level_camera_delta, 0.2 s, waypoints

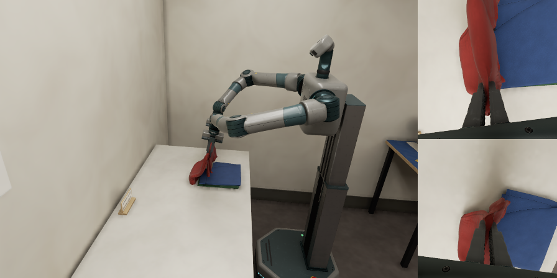R 43 864 1791, -16 98 -9, 98 16 -10, 9. L 21 861 1605, -16 98 11, 98 17 -10, 8. Base. Camera 1869, 1 42 91, 100 -3 0

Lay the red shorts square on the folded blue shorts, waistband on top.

R523517498500500502496 L523518497500500502497 B500500500
